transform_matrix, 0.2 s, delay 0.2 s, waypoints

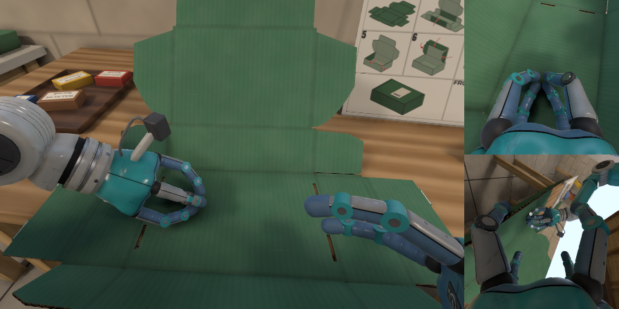R 236 -57 857, 24 91 -34, 37 24 90, 113, tips 0 -65 122, 62 0 123, 0 62 123, -62 0 123. L 353 90 779, 26 -70 -66, -52 -68 52, 10, tips 0 13 123, 12 0 123, 0 -11 123, -11 0 122. Base. Head 7 42. Camera 158 9 1049, 74 9 -67, 12 -99 0
right matrix: -0.897 0.372 0.239 0.236 0.340 0.235 0.911 -0.057 0.282 0.898 -0.338 0.857; gripper: 0.113; thumb: 0.000 -0.065 0.122; index: 0.062 0.000 0.123; middle: 0.000 0.062 0.123; ring: -0.062 0.000 0.123
left matrix: 0.813 -0.522 0.259 0.353 -0.212 -0.679 -0.703 0.090 0.542 0.517 -0.662 0.779; gripper: 0.010; thumb: 0.000 0.013 0.123; index: 0.012 0.000 0.123; middle: 0.000 -0.011 0.123; ring: -0.011 0.000 0.122
base: 0.000 0.000 0.000
head: 0.122 0.731

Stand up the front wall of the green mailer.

right matrix: -0.832 0.551 0.068 0.274 0.408 0.523 0.749 -0.032 0.377 0.650 -0.660 0.857; gripper: 0.097; thumb: 0.000 -0.058 0.123; middle: 0.000 0.063 0.123; ring: -0.062 0.000 0.124
left matrix: 0.826 -0.506 0.250 0.348 -0.213 -0.689 -0.693 0.094 0.523 0.519 -0.676 0.762; gripper: 0.045; thumb: 0.000 0.014 0.123; index: 0.013 0.000 0.124; middle: 0.000 -0.046 0.129; ring: -0.048 0.000 0.129
